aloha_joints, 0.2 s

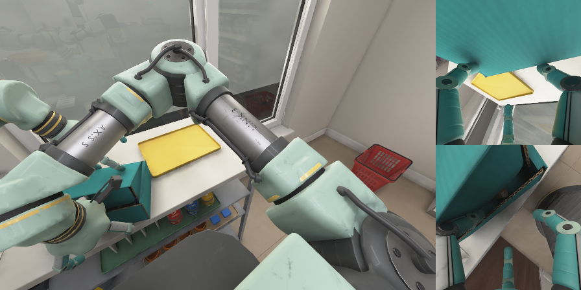R joints 110 -1 -100 118 -124 98 90, 379 75 887, 33 0 -94, -94 0 -33, 94, tips 0 -54 146, 48 28 147, -49 28 147. L joints 102 21 -97 77 -85 81 99, 568 -2 931, -1 -46 -89, 34 83 -44, 109, tips 0 62 147, 54 -31 147, -54 -32 146. Torso joints 243. Base. Camera 94 -49 1288, 61 -45 -65, -59 -81 0
[1.780, 0.363, -1.690, 1.343, -1.480, 1.409, 1.735, 0.77, 0.000, 0.062, 0.147, 0.054, -0.031, 0.147, -0.054, -0.032, 0.146, 1.924, -0.020, -1.737, 2.063, -2.163, 1.705, 1.564, 0.66, 0.000, -0.054, 0.146, 0.048, 0.028, 0.147, -0.049, 0.028, 0.147, 0.243, 0.000, 0.000, 0.000]

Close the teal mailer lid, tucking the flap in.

[1.775, 0.361, -1.701, 1.358, -1.496, 1.398, 1.735, 0.83, 0.000, 0.062, 0.147, 0.073, -0.023, 0.144, -0.054, -0.031, 0.146, 1.929, -0.042, -1.765, 2.084, -2.219, 1.715, 1.617, 0.69, 0.000, -0.059, 0.147, 0.048, 0.028, 0.147, -0.050, 0.028, 0.146, 0.243, 0.000, 0.000, 0.000]
